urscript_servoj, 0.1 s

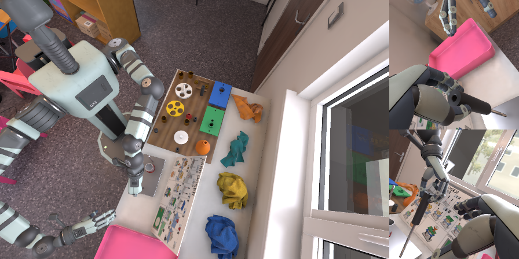R joints 127 75 17 84 -25 -58 -66, 471 -350 976, 2 67 -74, 66 55 51, 81, tips 13 -10 103, 18 89 104, 3 90 105, -11 90 102. L joints 106 -10 75 69 45 -5 -55, 502 -197 967, -5 -2 -100, -61 80 2, 17, tips 13 -23 104, 20 -53 105, 5 -53 105, -8 -36 47. Torso joints 728. Base. Camera 672 -111 1829, -14 33 -93, 79 60 10
servoj([2.2137, 1.3045, 0.2962, 1.4584, -0.4404, -1.0199, -1.1534]) # right
rq_move(0) # right
set_thumb([0.013, -0.010, 0.103]) # right
set_index([0.018, 0.089, 0.104]) # right
set_middle([0.003, 0.090, 0.105]) # right
set_ring([-0.011, 0.090, 0.102]) # right
servoj([1.8488, -0.1725, 1.3088, 1.2049, 0.7920, -0.0814, -0.9603]) # left
rq_move(200) # left
set_thumb([0.013, -0.023, 0.104]) # left
set_index([0.020, -0.053, 0.105]) # left
set_middle([0.005, -0.053, 0.105]) # left
set_ring([-0.008, -0.036, 0.047]) # left
set_torso([0.728])
set_base([0.000, 0.000, 0.0000])

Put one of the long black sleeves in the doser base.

servoj([2.2148, 1.3046, 0.2954, 1.4589, -0.4403, -1.0198, -1.1539]) # right
servoj([1.7939, -0.1480, 1.3090, 1.1788, 0.7501, -0.1259, -0.9728]) # left
rq_move(246) # left
set_thumb([0.014, -0.035, 0.101]) # left
set_index([0.019, -0.046, 0.103]) # left
set_middle([0.005, -0.048, 0.103]) # left
set_base([0.000, 0.000, -0.0003])
